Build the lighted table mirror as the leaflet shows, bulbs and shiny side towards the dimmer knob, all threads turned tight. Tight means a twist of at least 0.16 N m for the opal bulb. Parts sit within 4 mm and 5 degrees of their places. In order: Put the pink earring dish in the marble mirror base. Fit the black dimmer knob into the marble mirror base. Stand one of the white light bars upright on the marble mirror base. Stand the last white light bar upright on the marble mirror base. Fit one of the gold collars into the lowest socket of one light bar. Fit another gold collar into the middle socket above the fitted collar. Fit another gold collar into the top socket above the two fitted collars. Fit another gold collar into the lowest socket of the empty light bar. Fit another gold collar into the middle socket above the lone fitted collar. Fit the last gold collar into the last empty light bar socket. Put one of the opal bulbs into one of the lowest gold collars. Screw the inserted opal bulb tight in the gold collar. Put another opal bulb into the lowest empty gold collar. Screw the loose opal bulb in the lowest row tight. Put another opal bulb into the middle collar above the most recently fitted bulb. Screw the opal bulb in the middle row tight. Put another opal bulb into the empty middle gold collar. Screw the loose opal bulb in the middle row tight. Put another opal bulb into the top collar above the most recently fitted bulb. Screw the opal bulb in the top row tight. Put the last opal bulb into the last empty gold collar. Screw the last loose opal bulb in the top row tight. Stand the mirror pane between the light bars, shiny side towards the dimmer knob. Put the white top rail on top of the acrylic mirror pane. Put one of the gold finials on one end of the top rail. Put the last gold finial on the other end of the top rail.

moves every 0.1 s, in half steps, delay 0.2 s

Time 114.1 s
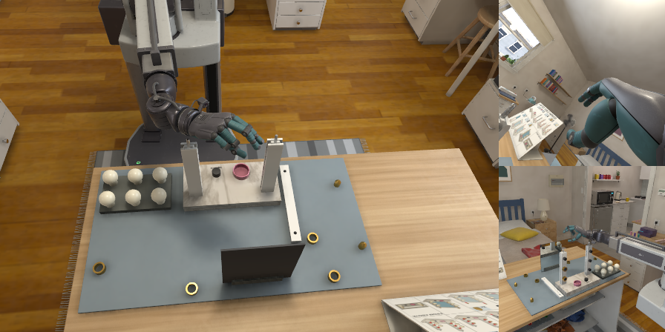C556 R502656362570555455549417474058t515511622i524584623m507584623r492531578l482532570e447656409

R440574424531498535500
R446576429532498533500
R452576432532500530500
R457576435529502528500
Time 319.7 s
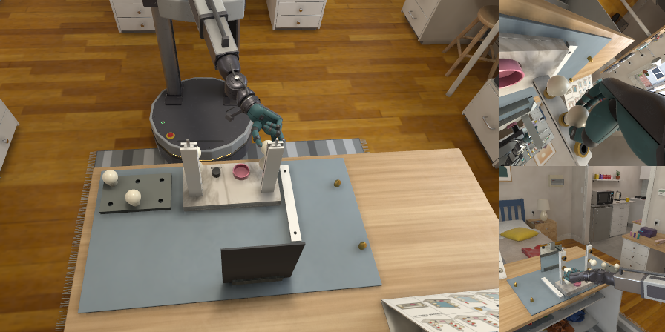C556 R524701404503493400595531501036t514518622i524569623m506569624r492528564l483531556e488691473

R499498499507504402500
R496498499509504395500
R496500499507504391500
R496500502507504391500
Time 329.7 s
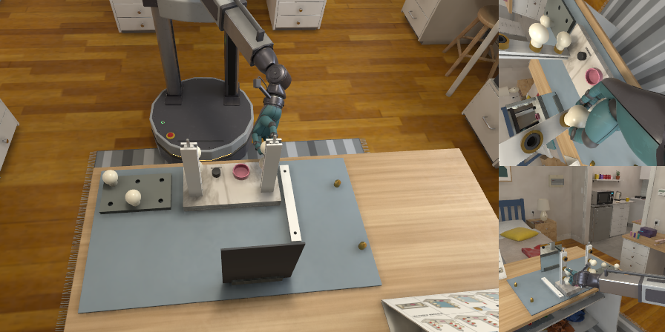C556 R523701404517496401456589489036t514517622i524568623m506569623r492528565l483531556e516680473

hold
Rt503522495i498488497m499487495
Rt501510498i499494499m500494498r500500499
Rt500499500i501500500m501500500r500499501
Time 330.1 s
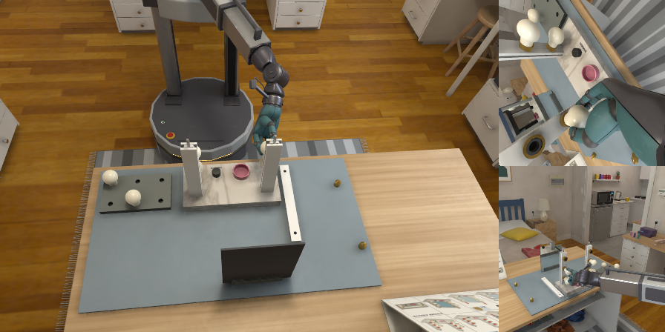C556 R523701404517496402459590489036t514517622i524568623m506569623r492529564l483531556e516680473

Ri500501500m501501500
hold
R497502500499500516500t500499500i499500500m500501500
R496502504497500535500t500498500i500501500m500501500
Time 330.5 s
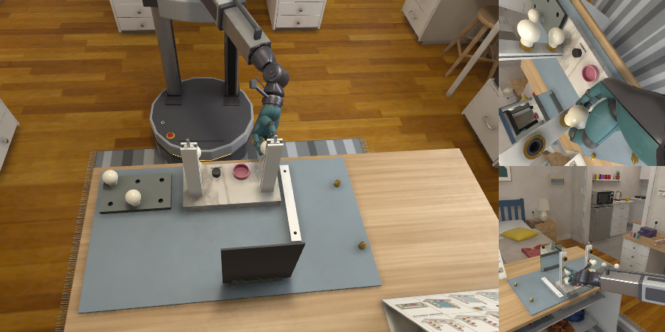C556 R523701404517496402459590489041t514516622i524571623m507571624r492528565l483531556e516680473

R497502509495500561500t500495500i500506500m500506500r500501502l500500502
R497500511492500584500t501495500i500511499m500510499r499501506l500500505
R496500513491500596500t501498500i500508500m500508499l499501510
R498500514490500604500t501502500m500503499r499502509l500501506
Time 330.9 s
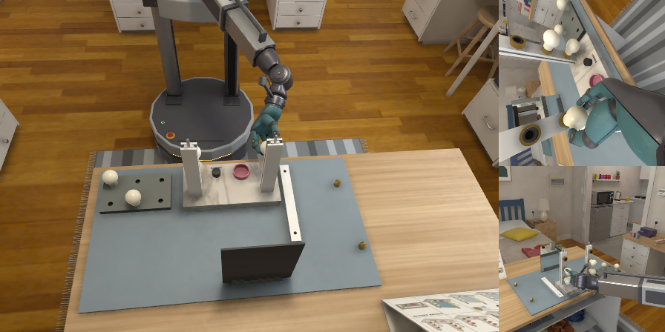C556 R522701406518500402425564486051t514512622i524577623m507577624r492529568l483531558e522685476

R497498509489500608500t501504500i500499500
R500498503487500609500i500499500r500502504l500500505
R500500500489500608500r500501502l500501506
R501502499489500608500t500501500r500501502
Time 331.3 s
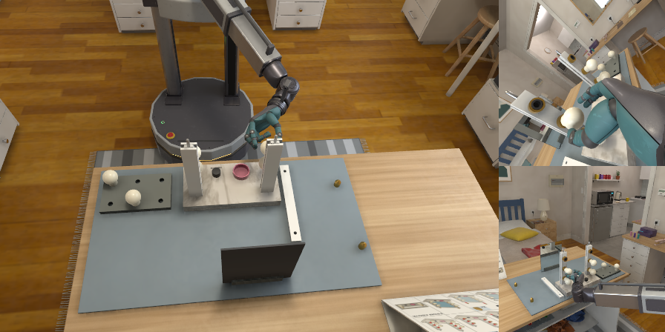C556 R522701408516507402402490483051t515514622i524580623m507581623r491531576l483531565e526700478

R501502499489498608500r500500501
R501502499489498608500
R500504497489498608500
R503504497489498608500l500500501
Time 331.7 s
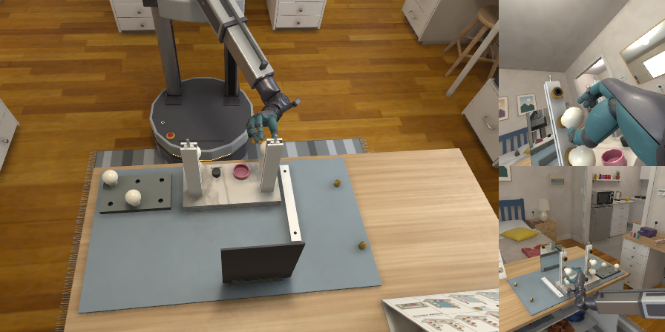C556 R522700409509509401440421487051t515515622i524580623m507581623r491532578l482532570e518714478

R503506497489498608500
R501506499489498608500
R499506499489498608500
R499506499490498609500
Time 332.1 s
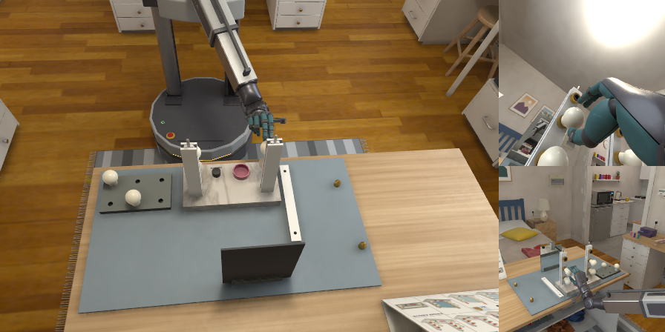C556 R523700409503506400517402495050t515515622i524580623m507581623r491531579l482532570e503717477

R500508497491498608500
R497508497491498608500
R497508492491498608500
R498508484491498608500
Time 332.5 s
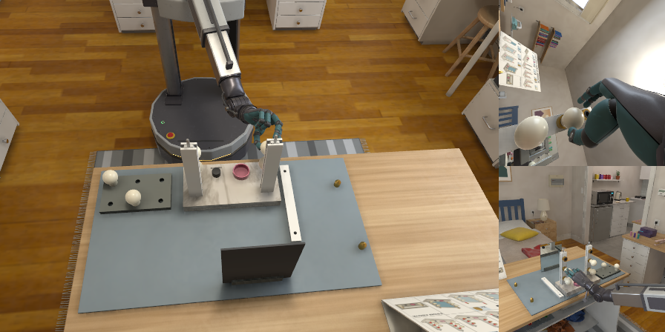C556 R523701409501499400583444501050t515515622i524580623m507581623r491531579l482532570e489708476

R497508483491498602500
R495506485492498592500
R495504485494500579500
R497504486495500564500
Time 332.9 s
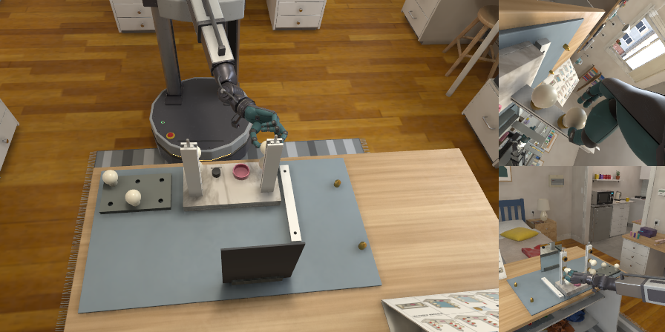C556 R523702406505494400598517504050t515515622i524580623m507581623r491531579l482532570e486693474

R497502489497500544500
R497502494499500521500
hold
hold
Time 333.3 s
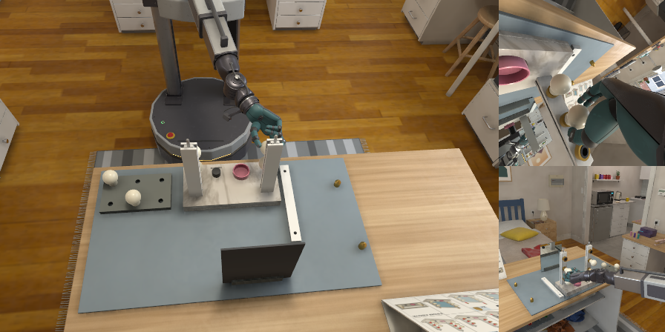C556 R523701404507492401587549502050t515515622i524580623m507581623r491531579l482532570e489687472

hold
Rt500502500i500499500m500497500
R499504499500502500500t500504500i500497500m500495500
hold
Rt500498500m500496500
Ri500496500m500496500
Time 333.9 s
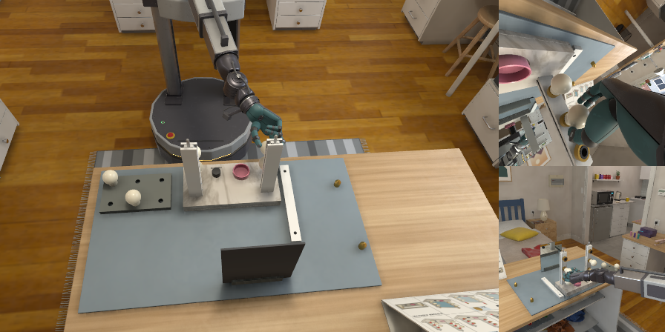C556 R523701404506492400587550501046t515517622i524578623m507577623r491531579l482532570e489687473

Ri500493500m500496500
Ri500492500m500496500
Ri500492500m500496500
Ri500494500m500501500
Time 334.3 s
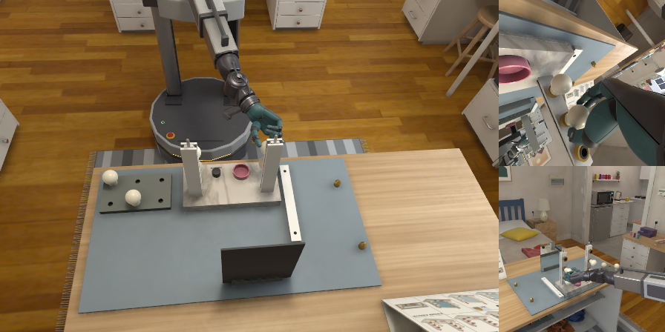C556 R523701404506492400587549501042t515515622i524572623m507572623r491531579l482532570e489687473

R497504497501500496500t500508499i499495499m500498499r500500499
R499504499504500479500t501518497i499492498m499494498r500499496l501500497
R500502497503500459500t502525494i498488497m499489497l501499496
R500500497505500439500i498487497r500499496l502499496
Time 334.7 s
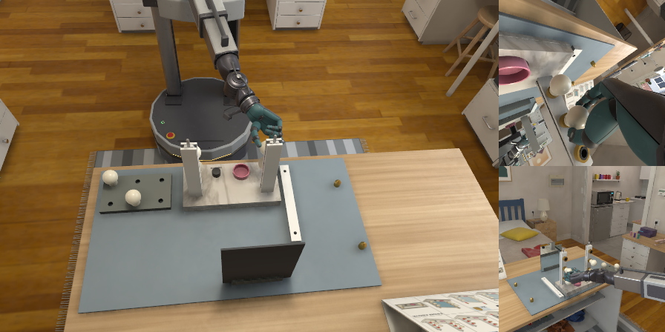C556 R523702404505493400590543502038t514516622i524569623m506570622r491531578l482532569e489688472

R500500497507500423500t504525494i498486497m500489497r500499496l501499496
R501500499508500411500r500499496l501499496
R500498497509500401500r500499496l501499496
R497498497509500395500r500499496l501500496
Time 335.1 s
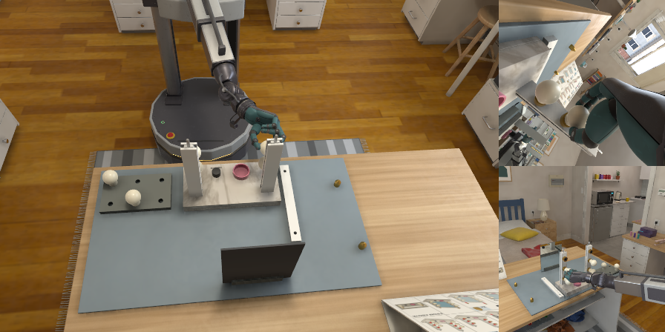C556 R524701404502497400600490503037t513517622i524568623m506569622r492530573l483531564e486698472

R497500497509500392500r500499496
R497500497508502389500t505526493r500499496l500500498
R497502497510502391500r500499496l500500498
R496502496510500391500
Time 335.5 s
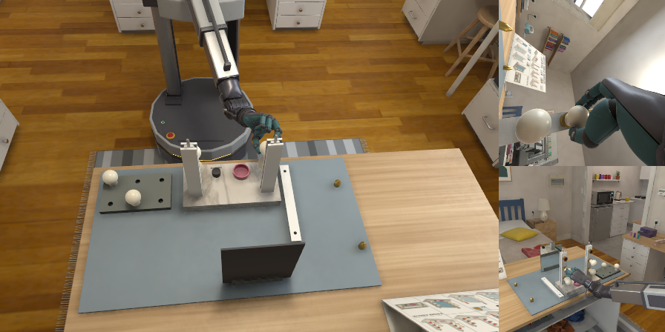C556 R523700404502503400563422499036t513517622i524567623m506569622r492529569l484530559e493712472

R497502497509500392500t505525494r500500496l500501499
R498504496510502391500
R497504497510502391500
R497504497510502391500
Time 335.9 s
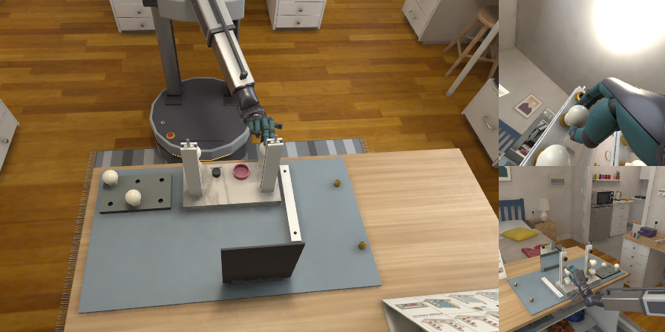C556 R523700404506508401487401491036t514518622i524568623m506569623r492528566l483531557e508718472

R497506494510502391500t504524494r500501497l501500500
R498506496510502391500
R497506497510502391500
R497506497510502391500
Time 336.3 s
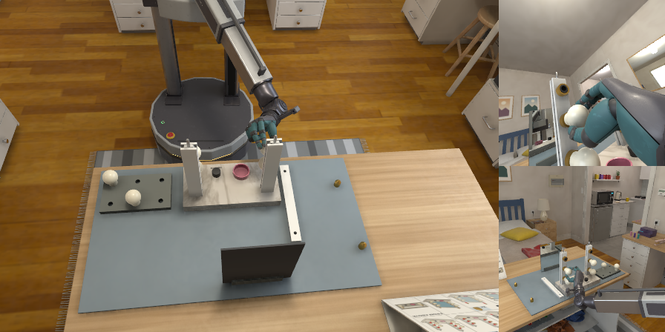C556 R522701403513508401420443485037t516518622i524569623m506569623r492529564l483531556e523711473

R498506496511502392500
R500506497513502394500
R499506499511502392500
R499506499511502395500
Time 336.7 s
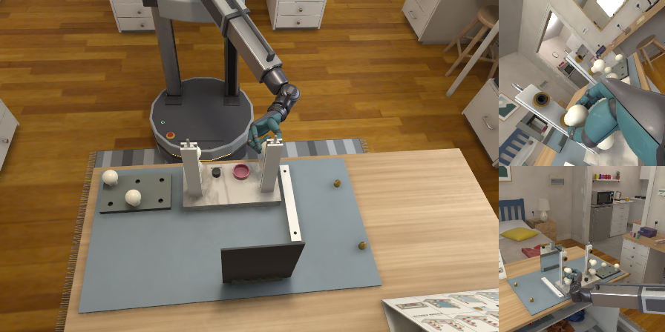C556 R522701403518504402404521483037t516517622i524569623m506569623r492529564l483531556e527695473

R500506497511500398500
R500504497510500413500
R499504499508500436500
R499502499506500462500
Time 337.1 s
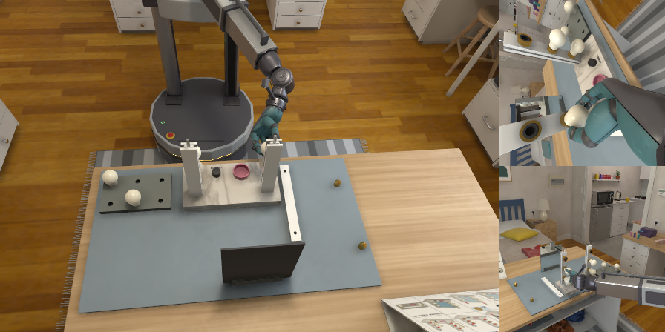C556 R523701403518497402443581487037t516517622i524569623m506569623r492529564l483531556e519682473

R499502499504500484500
hold
hold
hold
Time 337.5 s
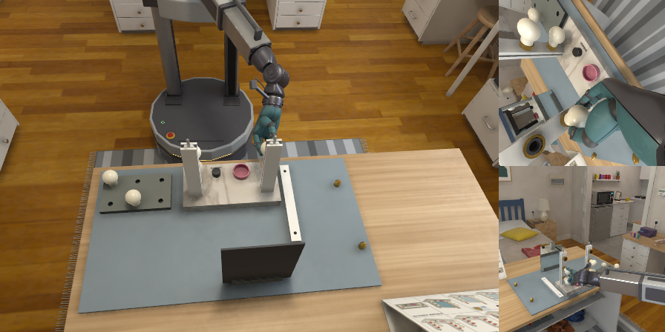C556 R523701403517496402459591490037t515518622i524569623m506569623r492529564l483531556e516680473

Rt502519496i498488498m500491497r500500499
Rt501507499i499496499m500496499
Rt500499500i500501500m500501500r499500500l499500500
R497504500500500503500r499500500l499500500
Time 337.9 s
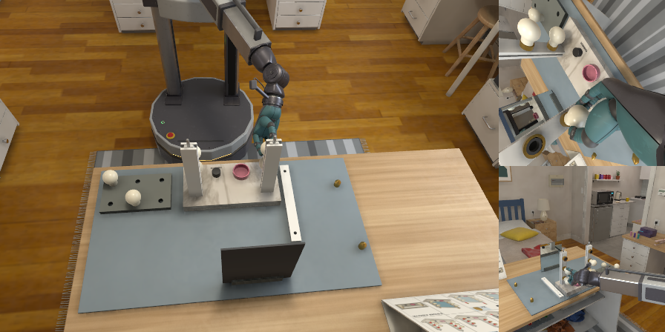C556 R523701403517497402458590490037t515517622i524569623m506570623r492529564l483531556e516680473

R496502502499500521500m500501500r500500499l501500500
R496502504497500544500t500499500i500501500r501500500l501500500
R497502509493500568500t500498500i500502500m500502500
R499500513491500588500t500495499i500507499m500508499r500500503l500500503
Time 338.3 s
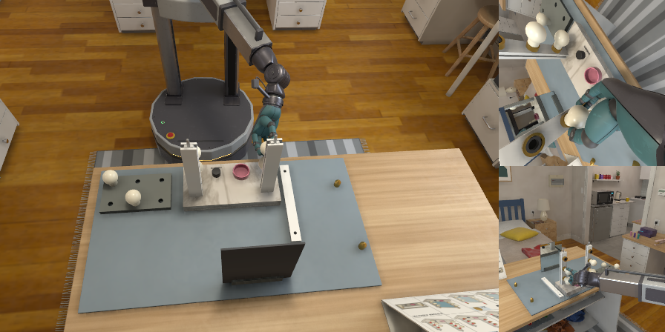C556 R522701404518498402444582488041t515515622i524571623m506572623r492529564l483531556e518681473

R498498514490500601500t500496500i500510500r499501507l500500505
R498498514490500606500t500499500i499507500m500506500r499500505l500500510
R499500507489500608500t500502500r499500503l500500505
R500500500489500608500t500503500r500501503l499501508
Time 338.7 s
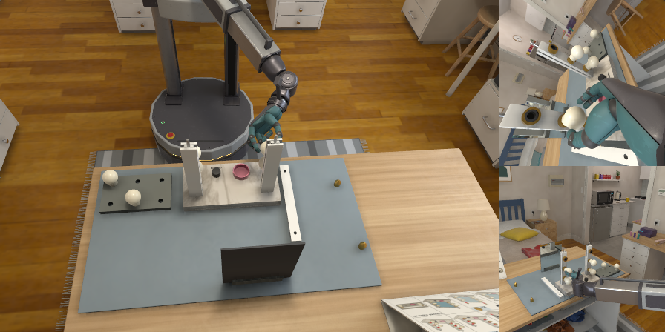C556 R522701407518505402404524484054t515511622i524580623m506580623r492529570l483531561e526693477

R501500499487498606500r500501503
R501500499489498608500t500502500r500501503
R501502499487500609500t500501500r499501503
R501502499487498609500r499501503l501501502
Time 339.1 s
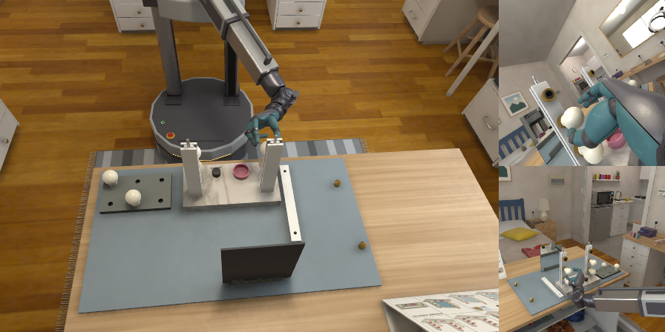C556 R522700408513509401417446484051t515514622i523581623m506581623r492530575l482531568e523709477

R503504497489498608500l501501502
R501504499489498608500
R501506499489498608500
R501506499490498606500
